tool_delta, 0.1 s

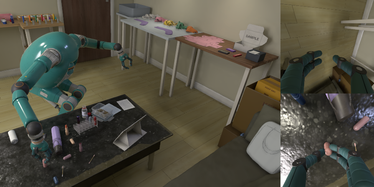R -488 972 835, 2 100 2, 100 -2 1, 9, tips 0 -12 144, 12 14 146, -12 13 146. L -57 864 1964, 49 86 12, 74 -48 46, 27, tips 0 23 145, 12 -21 146, -12 -21 146. Base. Camera 1438, 3 51 86, 100 -6 0

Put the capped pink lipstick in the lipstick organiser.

R500500489500500500491t500526486i500478490m500477489 L500500500500500500501t500501499i500500500m500500500 B500500500
